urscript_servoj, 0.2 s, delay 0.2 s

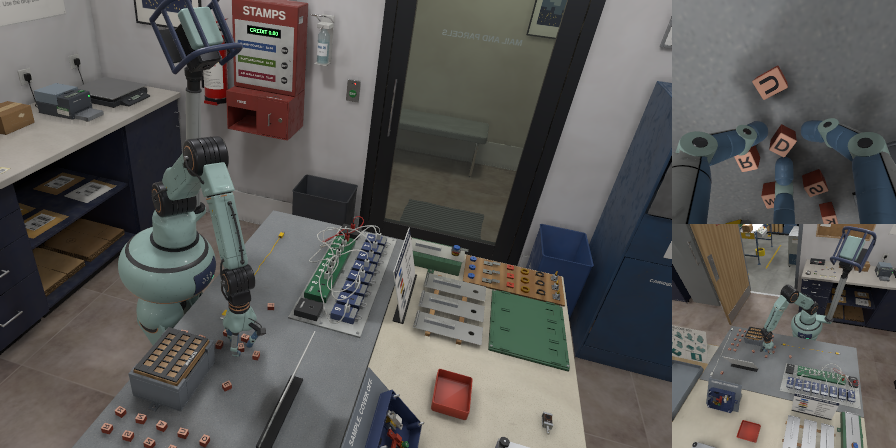R joints 38 37 108 6 32 99, 373 -297 899, 0 0 -100, -79 -62 0, 35, tips 0 -25 146, 23 13 147, -22 13 147. Torso joints 315. Base. Camera 879 -1278 2023, -21 82 -53, 95 29 8
servoj([0.6616, 0.6379, 1.8853, 0.0995, 0.5583, 1.7314])
rq_move(191)
set_thumb([0.000, -0.025, 0.146])
set_index([0.023, 0.013, 0.147])
set_middle([-0.022, 0.013, 0.147])
set_torso([0.315])
set_base([0.000, 0.000, 0.0000])

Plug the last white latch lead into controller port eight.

servoj([0.6612, 0.6423, 1.8851, 0.1004, 0.5532, 1.7303])
rq_move(244)
set_thumb([0.000, -0.014, 0.144])
set_index([0.010, 0.006, 0.143])
set_middle([-0.009, 0.005, 0.143])
